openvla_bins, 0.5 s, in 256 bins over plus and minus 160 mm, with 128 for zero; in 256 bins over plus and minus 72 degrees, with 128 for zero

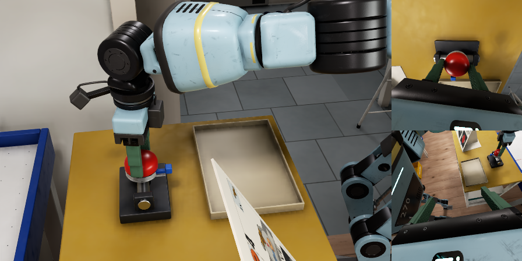R 183 -407 1012, 10 97 -20, -99 8 -11, 110. L -97 47 833, 2 80 60, 10 -60 79, 57. Base. Camera 1488, -1 -79 -61

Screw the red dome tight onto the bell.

128 128 128 128 128 128 255 128 127 128 130 211 191 110 128 128 128
